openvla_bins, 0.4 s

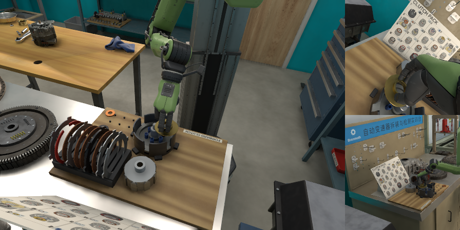R -17 28 703, -11 74 67, -24 63 -74, 32, tips 15 23 124, 24 70 125, 6 70 125, -10 43 55. Base. Camera 617, 7 -75 -66

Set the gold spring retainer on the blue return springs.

128 128 128 128 128 128 44 127 128 128 128 129 128 128 128 128 128 128 128 128 128 115
